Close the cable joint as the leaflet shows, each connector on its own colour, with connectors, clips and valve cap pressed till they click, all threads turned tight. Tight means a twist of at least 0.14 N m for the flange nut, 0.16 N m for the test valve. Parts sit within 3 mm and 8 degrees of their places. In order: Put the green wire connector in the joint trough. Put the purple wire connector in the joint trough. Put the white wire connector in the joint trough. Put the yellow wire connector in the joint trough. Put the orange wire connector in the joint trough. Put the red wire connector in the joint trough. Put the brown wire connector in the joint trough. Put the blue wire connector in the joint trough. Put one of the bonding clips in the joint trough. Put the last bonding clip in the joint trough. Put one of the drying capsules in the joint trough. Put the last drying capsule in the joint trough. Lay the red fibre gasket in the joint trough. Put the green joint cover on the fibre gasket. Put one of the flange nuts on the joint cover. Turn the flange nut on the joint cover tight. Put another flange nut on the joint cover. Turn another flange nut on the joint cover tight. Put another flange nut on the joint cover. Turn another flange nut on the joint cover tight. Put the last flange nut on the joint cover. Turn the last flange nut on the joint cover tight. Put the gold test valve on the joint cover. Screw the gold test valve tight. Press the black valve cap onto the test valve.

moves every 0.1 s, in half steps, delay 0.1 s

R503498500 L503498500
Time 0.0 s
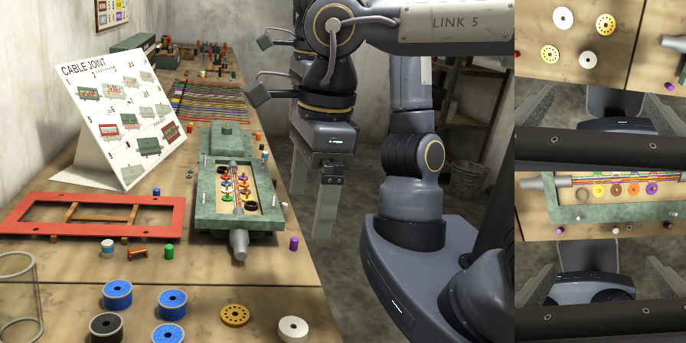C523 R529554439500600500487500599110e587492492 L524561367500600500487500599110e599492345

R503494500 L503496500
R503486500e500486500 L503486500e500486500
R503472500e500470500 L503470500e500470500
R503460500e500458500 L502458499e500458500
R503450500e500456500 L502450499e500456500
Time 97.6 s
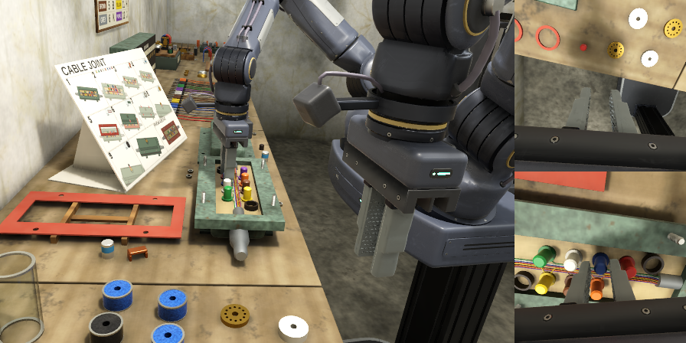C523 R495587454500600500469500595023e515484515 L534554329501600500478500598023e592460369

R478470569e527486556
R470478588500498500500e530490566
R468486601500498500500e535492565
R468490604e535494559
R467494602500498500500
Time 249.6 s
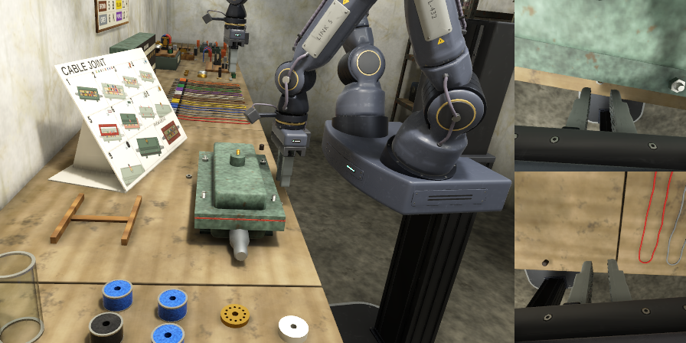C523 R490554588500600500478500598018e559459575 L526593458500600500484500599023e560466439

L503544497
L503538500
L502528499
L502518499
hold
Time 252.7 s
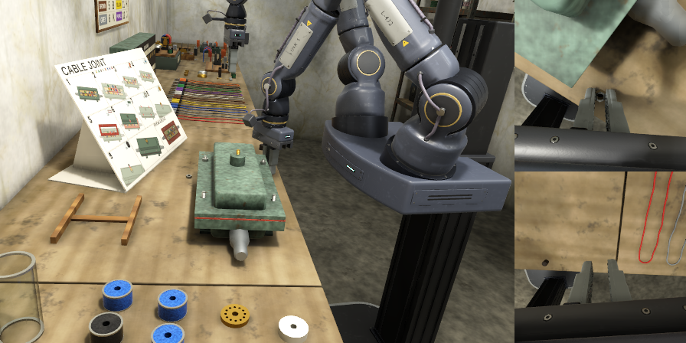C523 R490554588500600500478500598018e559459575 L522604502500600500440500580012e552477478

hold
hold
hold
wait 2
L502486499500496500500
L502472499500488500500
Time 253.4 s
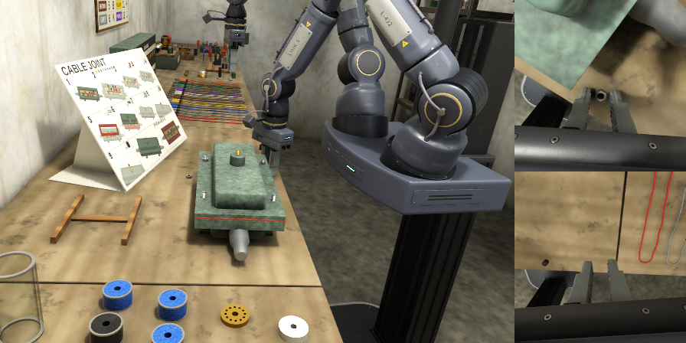C523 R490554588500600500478500598018e559459575 L521605502500600500440500580023e551477478

L502464499500470500500e522480495
L502466499498452501500e525482502
L502474499498436501500
L502482499500428500500
L503488497500426500500
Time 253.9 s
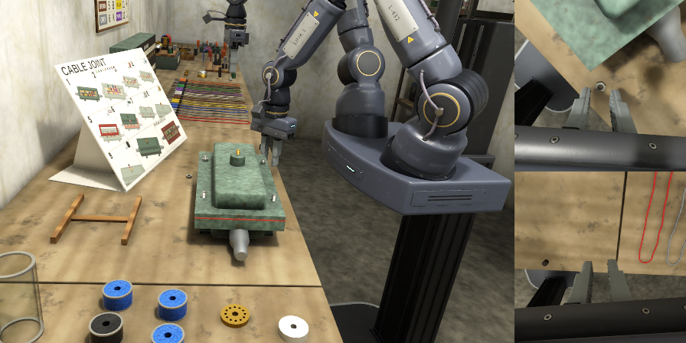C523 R490554588500600500478500598018e559459575 L521597502500600500417500556023e557473478

L502492499500428500500
L502500499500434500500
L502506499500444500500
L503512497500464500500
L503516497500478500500
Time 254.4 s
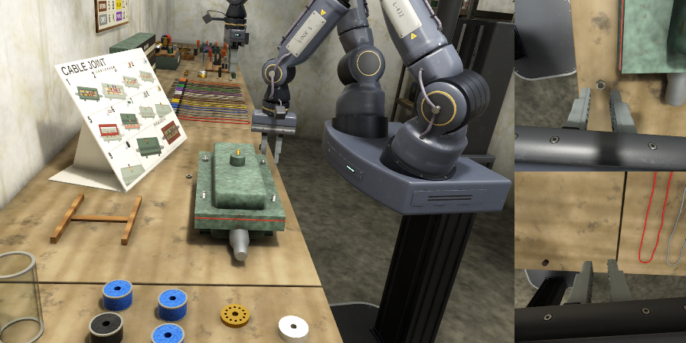C523 R490554588500600500478500598018e559459575 L521596502500600500400500498023e561473485

L502512496500490500500
hold
hold
hold
L501506502501498502500
L501514502500494503500
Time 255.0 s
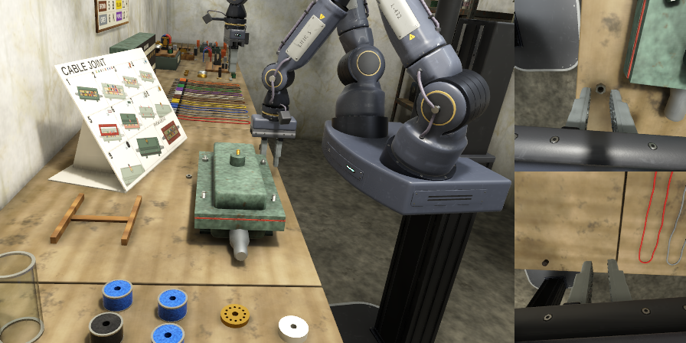C523 R490554588500600500478500598018e559459575 L521599502501600500401501488023e560474486

L503520500
L502522499500498500500
L502518499
L502512499
hold
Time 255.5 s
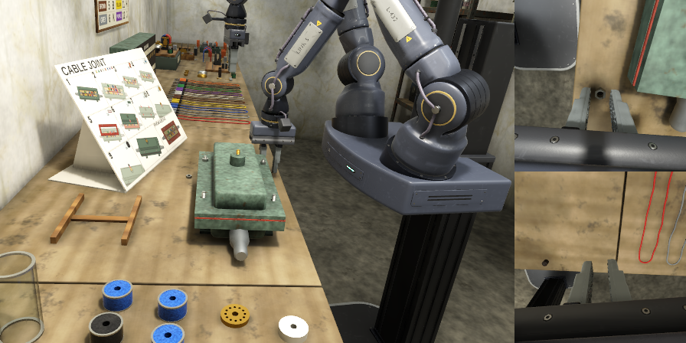C523 R490554588500600500478500598018e559459575 L521604502500600500401500485023e558477488

hold
hold
L502498499500500500485
hold
hold
hold
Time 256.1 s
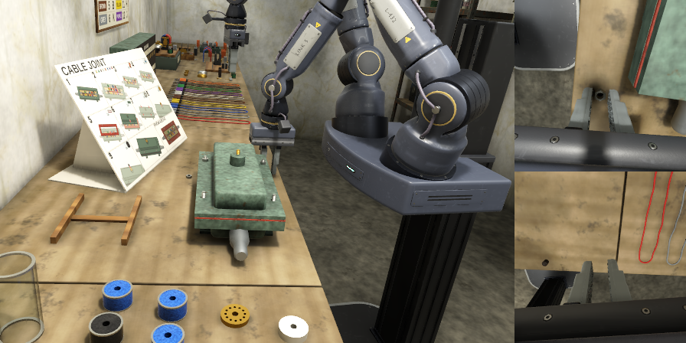C523 R490554588500600500478500598018e559459575 L521604502500600500401500485013e558478489

hold
hold
L504500499500500500495
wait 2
L502500499
hold
L502490499
L502474499
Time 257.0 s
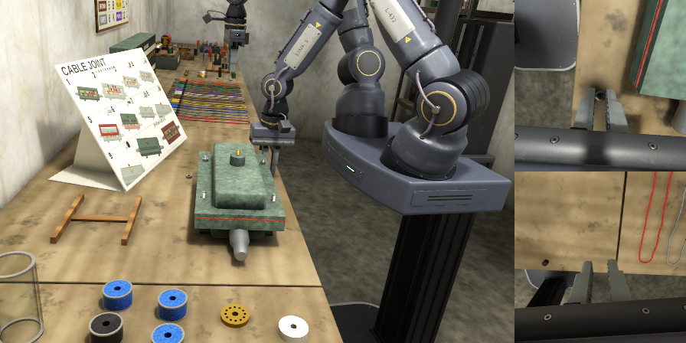C523 R490554588500600500478500598018e559459575 L521604502500600500401500485012e558478489

L502448493501496502500
L501420486500492500500
L502404472500482500500
L501404452500466500500
L501418428500450500500
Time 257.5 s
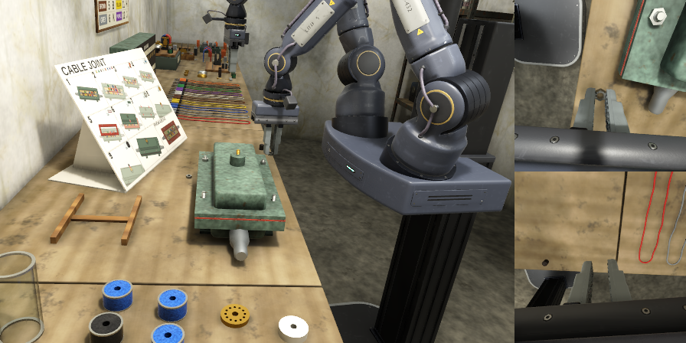C523 R490554588500600500478500598018e559459575 L521587498500600500403500475012e567468483

L501442412499440498500
L501460399499430498500
L498476393498426501500
L500486389498422501500
L500490387500420500500
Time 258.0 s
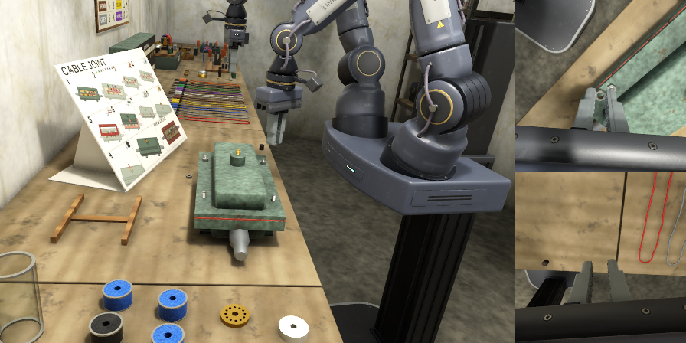C523 R490554588500600500478500598018e559459575 L521574474500600500434500424012e576460473

L500492389499422498500
L499492388499422498500e485500476
L500494389498422501500e479504481
L500498387498422501500e467514502
L502506398498430501500e454526521
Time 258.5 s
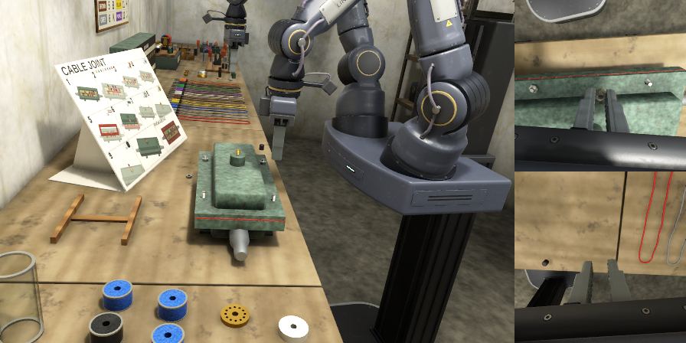C523 R490553588500600500478500598018e559459575 L520573445500600500501500400012e573460467

L501512415500442500500e449532517
L500518439500458500500e451532516
L500524466500476500500e459528511
L501520486
L502510496
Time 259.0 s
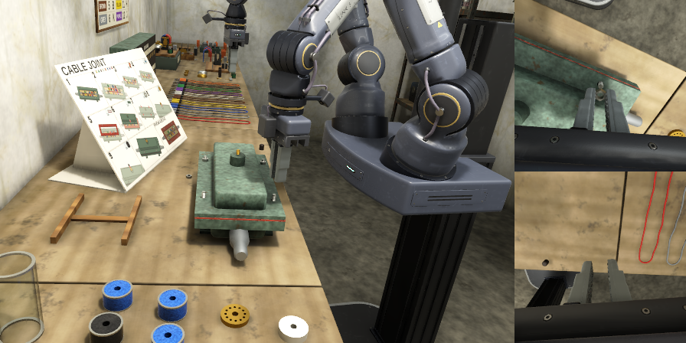C523 R490554588500600500478500598018e559459575 L520577428500600500540500408012e562467470

L503502500
hold
hold
L503508500500482500500
L502516499500464500500e473532539
L499522498499460498500e464544550
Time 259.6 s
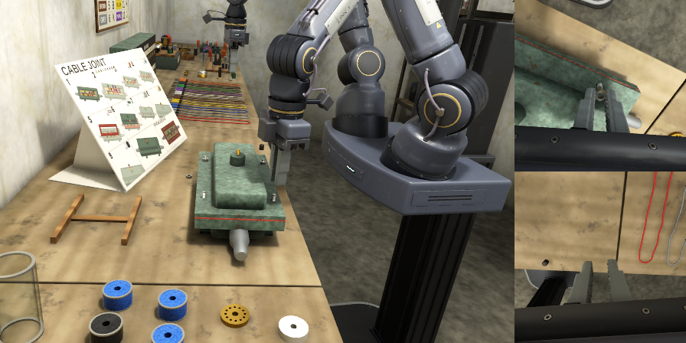C523 R490553588500600500478500598018e559459575 L520579428500600500544500410012e560468471

L497522500498468501500e467542541
L499518498498482501500e479526521
L502512499e490512506
L502508499e493506498
L503508500e493506498
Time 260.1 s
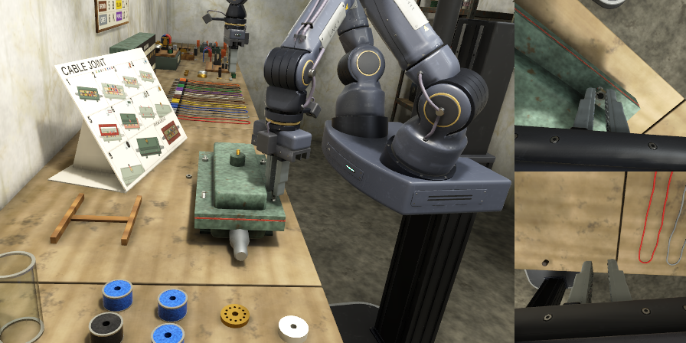C523 R490554588500600500478500598018e559459575 L519584428500600499563499423012e553476479

L503510500
L503508500
L503504500503500500500
hold
hold
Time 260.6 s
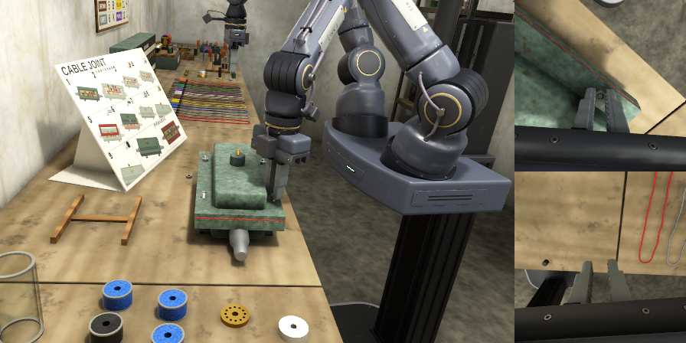C523 R490553588500600500478500598018e559459575 L519585428500600499563499423012e552477479

L503502500502548499500
L503502500502596499500
L503502500502618499500
L503502500501622502507
L503502500503622500500
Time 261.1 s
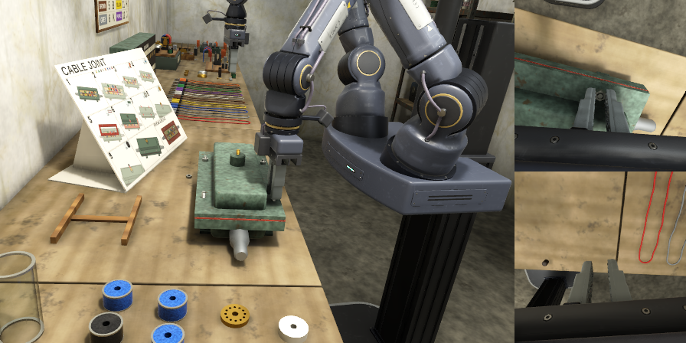C523 R490554588500600500478500598018e559459575 L519585428500600499515499401012e554472472

L503502500500622500500
L503502500500620503500
L503502500500620506500
L503502500500622506500
L503502500497618505500
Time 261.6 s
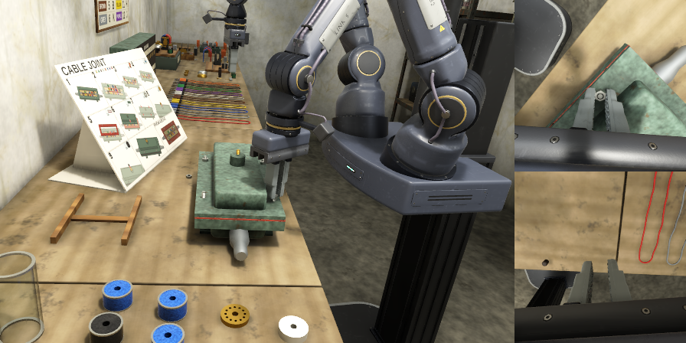C523 R490554588500600500478500598018e559459575 L519586428498600499419498442012e560465456

L502502499494620505500
L502502499494622505500
L502502499492622507500
L502502499492622507500
L502502499490618506500
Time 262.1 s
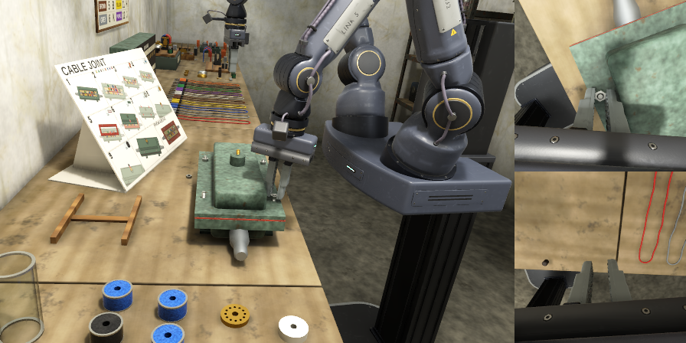C523 R490554588500600500478500598018e559459575 L519586428493600499410494544012e566462442

L502502499487620506500
L502502499485622505500
L502502499485618505500
L502502499484618503500
L502502499484620500500
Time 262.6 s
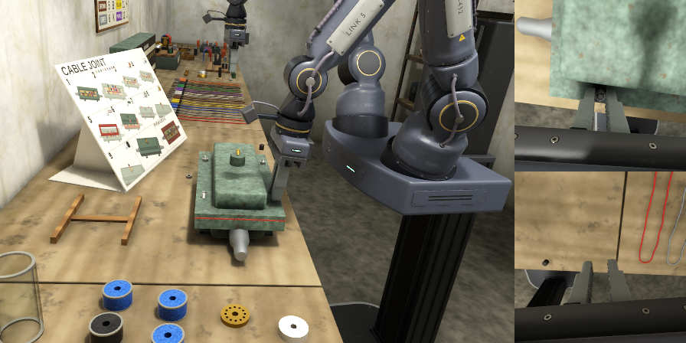C523 R490554587500600500478500598018e559459575 L519586428487599499496500600012e570462430

L502500499483620499500
L502500499484620500500
L502500499484618500500
L502500499482620500500
L500500500482618500500
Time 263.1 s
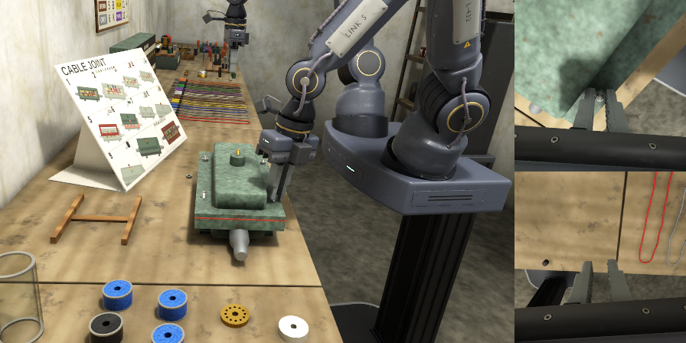C523 R490553587500600500478500598018e559459575 L519586428487599500586512550013e573464421

L500500500483620499500
L500500500484618500500
L500500500484616500500
L502502499484618500500
L503502500486608499510
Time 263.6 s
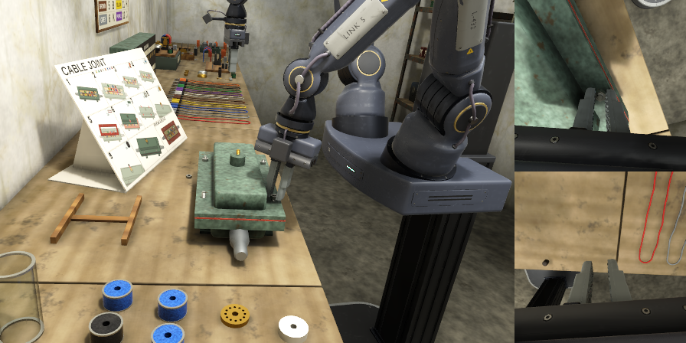C523 R490553587500600500478500598018e559459575 L519586428486599498584511446013e574467413

L504502502490572501505
L506502500496528501500
hold
L503498500
hold
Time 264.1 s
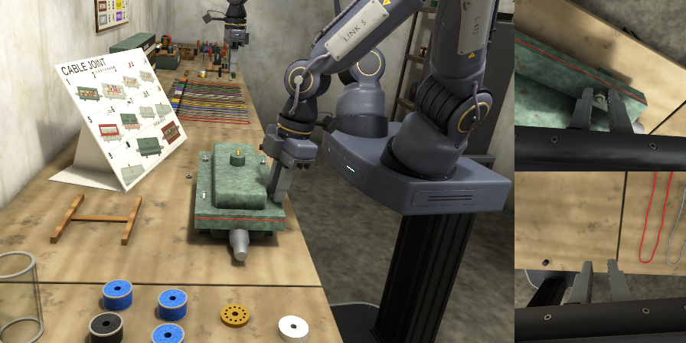C523 R490553587500600500478500598018e559459575 L520586428486599498545505411017e575469410

hold
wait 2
L504492502503478500500
L505486503507450499500
L506486500511420501500
L502492496514396501500
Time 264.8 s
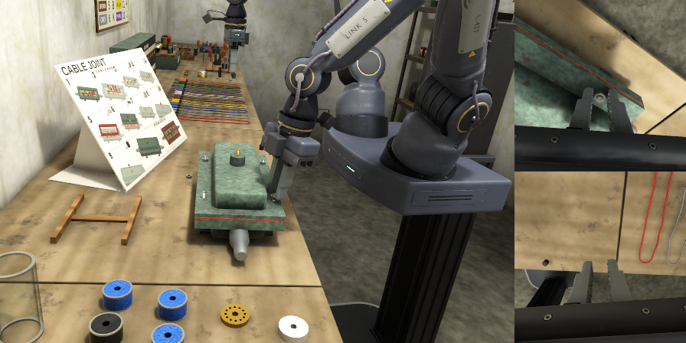C523 R490553587500600500478500598018e559459575 L520585428486599499560507420017e576467411

L502496496517386501500
L502498499517386501500e492488531
L503498500515386503500
L501498502514386501500
L503500500516386500500
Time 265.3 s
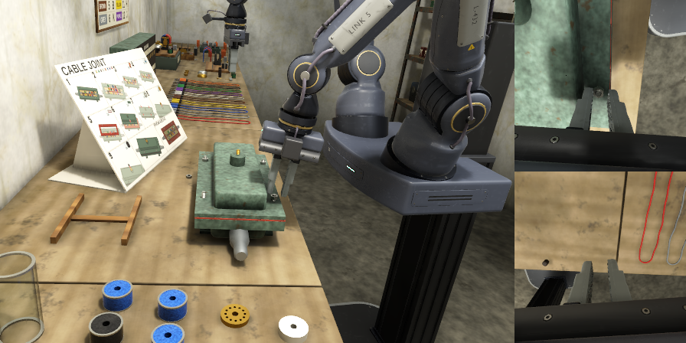C523 R490553587500600500478500598018e559459575 L520584428486599499599514509017e576464418

L502500499517386501500
L502498499517386501500
L503498500517384501500
L503500500515384503500
L503500500514386501500
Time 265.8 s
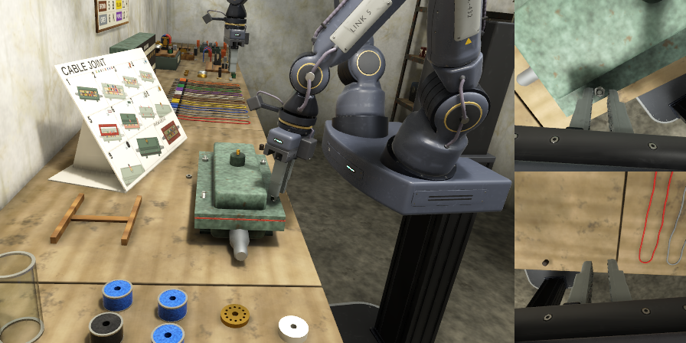C523 R490553587500600500478500598018e559459575 L520584428486599499541506591017e574462425

L503498500517384501500
L500498500517384501500
L502500499517384501500
L502500499517386501500
L503498500517386501500
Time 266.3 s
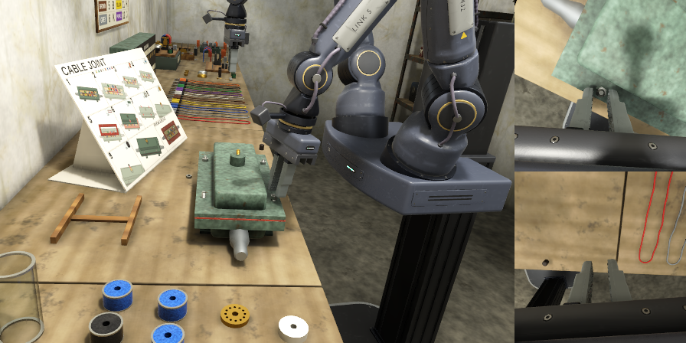C523 R490553587500600500478500598018e559459575 L520584428486599499441493581017e571461434

L503498500514386501500
L503500500514384501500
L503500500517386501500
L502500499517386501500
L502498499515388503500
